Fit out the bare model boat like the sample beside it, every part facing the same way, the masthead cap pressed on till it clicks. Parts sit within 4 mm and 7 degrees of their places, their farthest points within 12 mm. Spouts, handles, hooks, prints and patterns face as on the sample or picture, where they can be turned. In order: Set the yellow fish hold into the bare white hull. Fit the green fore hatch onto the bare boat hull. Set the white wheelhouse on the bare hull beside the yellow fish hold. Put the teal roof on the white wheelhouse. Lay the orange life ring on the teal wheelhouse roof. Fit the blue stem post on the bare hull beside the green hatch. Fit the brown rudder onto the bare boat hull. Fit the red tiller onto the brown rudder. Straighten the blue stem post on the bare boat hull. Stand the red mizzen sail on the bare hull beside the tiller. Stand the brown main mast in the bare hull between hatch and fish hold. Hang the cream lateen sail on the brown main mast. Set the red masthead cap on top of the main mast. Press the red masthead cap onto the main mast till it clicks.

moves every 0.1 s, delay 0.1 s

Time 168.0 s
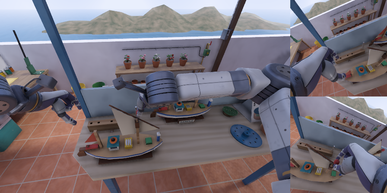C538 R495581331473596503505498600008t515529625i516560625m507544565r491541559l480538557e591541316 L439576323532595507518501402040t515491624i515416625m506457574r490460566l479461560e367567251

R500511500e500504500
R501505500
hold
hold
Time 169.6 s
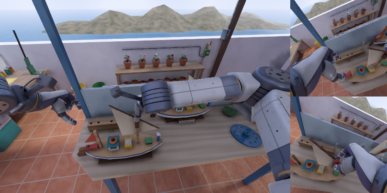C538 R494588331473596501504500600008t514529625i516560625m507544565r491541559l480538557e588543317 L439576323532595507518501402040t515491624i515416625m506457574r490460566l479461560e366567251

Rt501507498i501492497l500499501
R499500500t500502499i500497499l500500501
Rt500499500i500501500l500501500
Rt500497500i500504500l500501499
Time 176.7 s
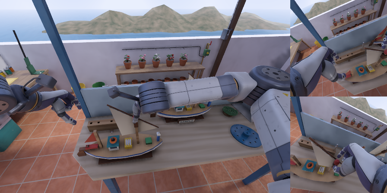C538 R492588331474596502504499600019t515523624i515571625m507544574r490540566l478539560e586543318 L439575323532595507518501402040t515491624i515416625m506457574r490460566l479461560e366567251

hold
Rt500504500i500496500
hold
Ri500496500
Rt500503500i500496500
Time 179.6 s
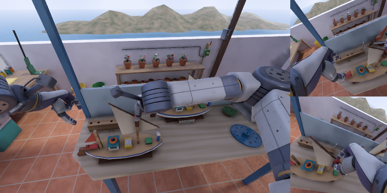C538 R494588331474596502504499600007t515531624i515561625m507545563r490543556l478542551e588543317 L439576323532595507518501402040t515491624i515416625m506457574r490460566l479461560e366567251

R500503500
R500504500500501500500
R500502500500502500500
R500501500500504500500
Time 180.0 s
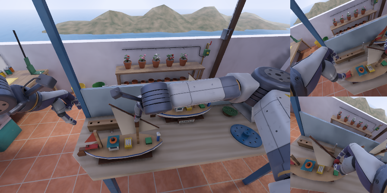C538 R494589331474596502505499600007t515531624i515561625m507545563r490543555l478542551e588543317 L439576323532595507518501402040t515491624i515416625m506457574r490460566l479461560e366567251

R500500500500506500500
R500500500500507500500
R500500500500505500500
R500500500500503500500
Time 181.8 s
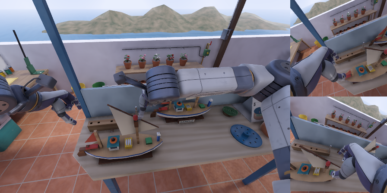C538 R502577332474596505514499599047t515505624i515589625m506544572r490541562l478540557e594538314 L439576323532595507518501402040t515491624i515416625m506457574r490460566l479461560e367567251

R553491507m500500501r500500502l501500501
R545493506r500500502l501500501
R532495504e530502474
R522497503r500499501
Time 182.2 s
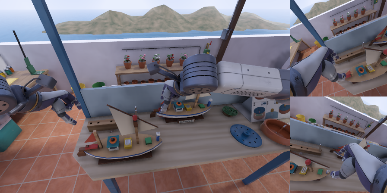C538 R521573335474596505514499599047t515504624i515589625m506543574r490541565l479540559e613541302 L438576323532595507518501402040t515491624i515416625m506457574r490460566l479461560e366567251

R511498502
hold
hold
hold
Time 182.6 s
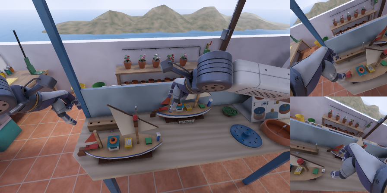C538 R527572336474596505514499599047t515504624i515589625m506544574r490540566l479540559e618541297 L439576323532595507518501402040t515491624i515416625m506457574r490460566l479461560e366567251

R492503500500499499500t500513500i500488500
R484506498
R471511497500498500500t500512500i500489500
R460514496500497500500t500509500i500495500
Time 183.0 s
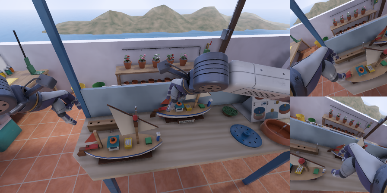C538 R525573335475597504513499599033t515514624i515579626m506544574r490540566l479540559e616541299 L439576323531595507518501402040t515491624i515416625m506457574r490460566l479461560e366567252

R450517495500496500500t500507500i500495500
R445519494500495500500t500501500i500495500e450501533
R447519494500496500500t500502500i500496500e452502529
R452517495500496501500t500503499i500495499m500500499e455503523
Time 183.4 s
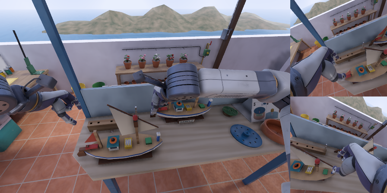C538 R508579333474597503509499600021t515522624i515572626m506544574r490540566l479540559e601541310 L439576323531595507518501402040t515491624i515416625m506457574r490460566l479461560e366567251

R466516496t500502500i500499500m499500500e467503515
R480515497500498500500t500502500i500496500m500500499e480506509
R492514498500499500500t500498500i500501500m500500501e491506504
R498512499t500499500e499508502
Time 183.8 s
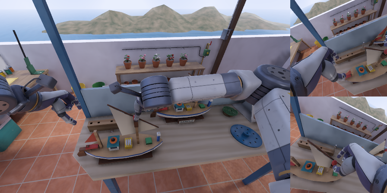C538 R493586332474597502505499600017t515524624i515569625m506543574r490540566l479540559e587542317 L439576323532595507518501402040t515491624i515416625m506457574r490460566l479461560e367567251

R500508500
hold
hold
Rt500501500
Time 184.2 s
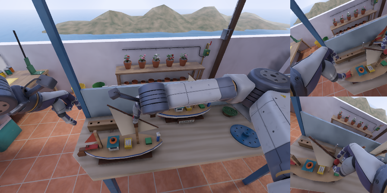C538 R492589332474597502504499600019t515523624i516570625m506544575r490540566l479540559e586545318 L439576323532595507518501402040t515491624i515416625m506457574r490460566l479461560e366567251

hold
Rt500504500i499496500
hold
Rt500504500i500496500
Rt500503500i500495500
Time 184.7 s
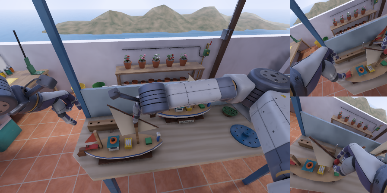C538 R492589332474597502504499600014t515526624i515567625m506543575r490540566l479540559e586545318 L439576323532595507518501402040t515491624i515416625m506457574r490460566l479461560e366567251

Rt500503500
Rt500503500i500495500
Rt500503500i501495500
Rt500501500i500498500
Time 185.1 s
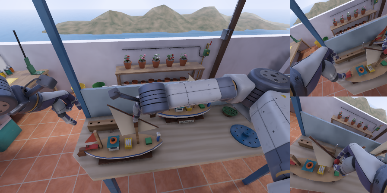C538 R492589332474597502504499600009t515530624i515563626m506543575r490540566l479540559e586545318 L439576323532595507518501402040t515491624i515416625m506457574r490460566l479461560e366567251

Rt500505499i501495498m500500498r500500499l500500499
Rt501510497i502491496m500500497r500500497l500500497
Rt501511497i502490497m500500497
Rt501511497i501490497m500500497r500500497l501500498
Rm500500497r500500497l501501498
Rm500500497l500501498
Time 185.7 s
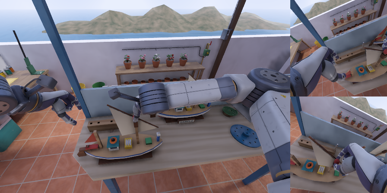C538 R492589332474597502504499600007t515531624i516561625m506544571r491540562l479540556e586545318 L439576323532595507518501402040t515491624i515416625m506457574r490460566l479461560e366567251

Rm500500497r500500497l500500498
Rm500500497l500500498
R502499499501500501500m500500497r499501497l500500498
R504499497501500502500
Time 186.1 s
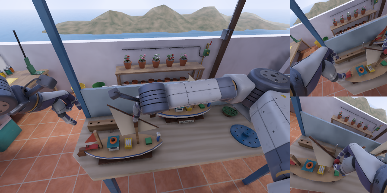C538 R492589332474597502504499600007t515531624i515561625m506544567r491540559l479540553e586545318 L439576323532595507518501402040t515491624i515416625m506457574r490460566l479461560e366567251

R506500496502500503500m500500497l500501498
R507500496502500503500r500501499
R507501496502500503500
R505500497m500501499r500501499
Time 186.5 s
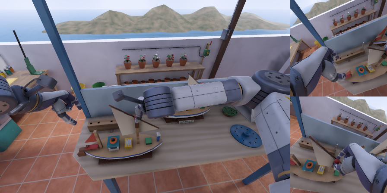C538 R494589330470595504504497600007t515531624i515561625m507544564r490541557l478541551e589546317 L439576323532595507518501402040t515491624i515416625m506457574r490460566l479461560e366567251

R502501498
R500501500
R498501502r500502499
R497500502499500499500
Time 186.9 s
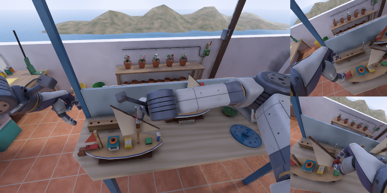C538 R495589330469595505504496600007t515531624i515561625m507545563r490542556l478541551e591546316 L439576323532595507518501402040t515491624i515416625m506457574r490460566l479461560e366567251

R496500503498500498500
R496500503
hold
hold
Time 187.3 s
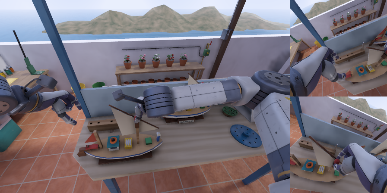C538 R494589331471596503504498600007t515531624i515561625m507545563r490543556l478541551e589546317 L439576323532595507518501402040t515491624i515416625m506457574r490460566l479461560e366567251

hold
Rt501508498i501492498
Rt500503499i500497499
Rt500499500i500501500
Rt500497500i500503500
R500500500t500495500i500505500
Rt500484500i500517500m500498503r500498504l500500503
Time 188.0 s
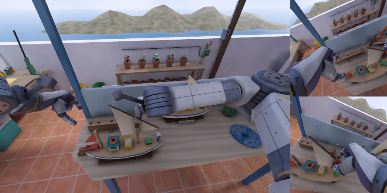C538 R494589331471596503504498600011t515528624i515564625m507545563r490543556l478541551e589546317 L439576323532595507518501402040t515491624i515416625m506457574r490460566l479461560e366567251

Rt500487500i500515500m500497505l500499503
Ri500509500m500499509r500498506l501498506
Rm500500506l500499503
Rm500501505r500500504l500500503
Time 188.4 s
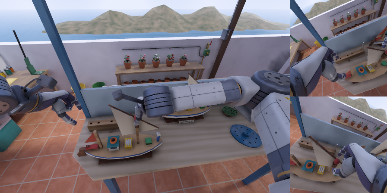C538 R494589331471596503504498600031t515515624i515579625m507543570r490541561l479540556e589546317 L439576323532595507518501402040t515491624i515416625m506457574r490460566l479461560e366567251

Rr500500502l500500502
Rr500500502
Rm500500501r500500502l500500501
Rl500500501
Rr500499501
hold
R500497500t500490500i500510500
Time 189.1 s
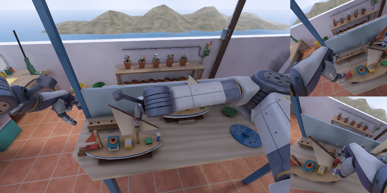C538 R494589331471596503504498600032t515514624i515579625m507543574r490540566l478540559e589546317 L439576323532595507518501402040t515491624i515416625m506457574r490460566l479461560e366567251

R501493500
R502485500
R504476500
R514471501e514483491
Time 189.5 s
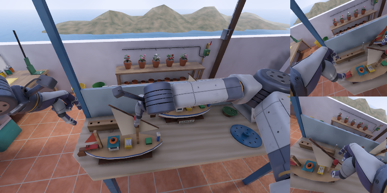C538 R494586331471596503504498600046t515505624i515589625m507543574r490540566l478540559e590545317 L439576323532595507518501402040t515491624i515416625m506457574r490460566l479461560e366567251

R530472503
R546478505
R555484507
R556490507
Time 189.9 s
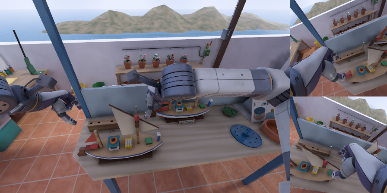C538 R507575332471596503504498600047t515504624i515589625m507543574r490540566l478540559e600540311 L439576323532595507518501402040t515491624i515416625m506457574r490460566l479461560e367567251

R550493507
R539495505500500499500e535503468
R527495504
R515497502
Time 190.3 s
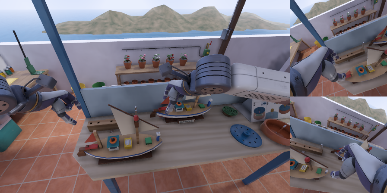C538 R525573335471596503504498600047t515504624i515589625m507543574r490540566l478540559e618542297 L438576323532595507518501402040t515491624i515416625m506457574r490460566l479461560e366567251

hold
R502500501
hold
hold
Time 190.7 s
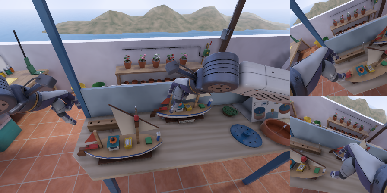C538 R527572335471596503504498600047t515504624i515589625m507543574r490540566l478540559e621542293 L439575323532595507518501402040t515491624i515416625m506457574r490460566l479461560e366567251

hold
hold
hold
hold
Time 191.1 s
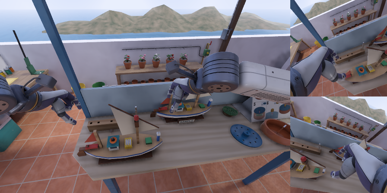C538 R528572335471596503504498600047t515504624i515589625m507543574r490540566l478540559e621542294 L439575323532595507518501402040t515491624i515416625m506457574r490460566l479461560e366567252

hold
hold
hold
hold
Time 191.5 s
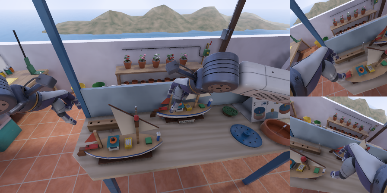C538 R528572335471596503504498600047t515504624i515589625m507543574r490540566l478540559e621542294 L439575323532595507518501402040t515491624i515416625m506457574r490460566l479461560e366567252

done
